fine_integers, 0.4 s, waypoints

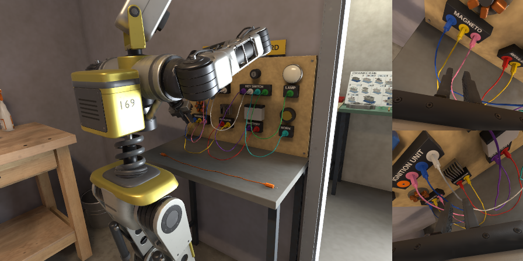R 494 69 282, 61 10 -79, -25 -92 -31, 21. L 495 210 140, 59 -4 -80, 24 -94 22, 21. Base. Camera -417 -600 461, 73 62 -29, 63 -77 -5
49362,6854,28237,-27369,4999,-8992,2050,49506,20957,13956,28222,4586,9219,2050,0,0,0

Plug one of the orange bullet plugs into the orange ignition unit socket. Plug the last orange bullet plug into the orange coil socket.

42838,-5010,21049,-27902,11166,-9626,2051,41423,21425,11704,28604,10603,9676,2050,-7,-7,-2
